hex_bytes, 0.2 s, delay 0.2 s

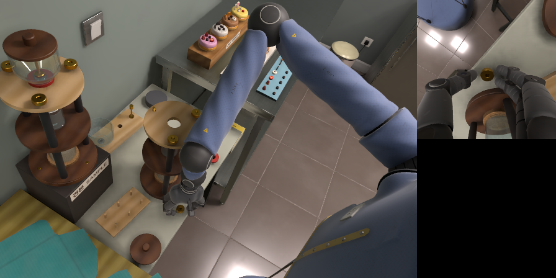R 95 1051 516, -2 100 7, -99 -1 -16, 38, tips 0 -31 176, 15 30 178, -15 29 178. Camera 1816, 14 77 62, 98 -18 0

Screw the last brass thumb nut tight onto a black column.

800800800800800800D448008178008007E38008007D8800
